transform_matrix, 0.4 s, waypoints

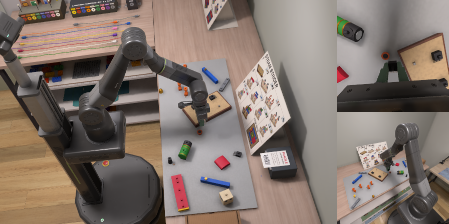R 568 -25 76, 0 0 -100, -12 99 0, 21. Base. Camera 524 -1143 1548, -6 63 -77, 99 -5 -12
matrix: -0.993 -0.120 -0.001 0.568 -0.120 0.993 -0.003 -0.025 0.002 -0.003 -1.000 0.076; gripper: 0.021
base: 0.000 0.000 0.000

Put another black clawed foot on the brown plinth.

matrix: -0.903 -0.429 -0.001 0.574 -0.429 0.903 0.002 0.040 0.000 0.002 -1.000 0.068; gripper: 0.000
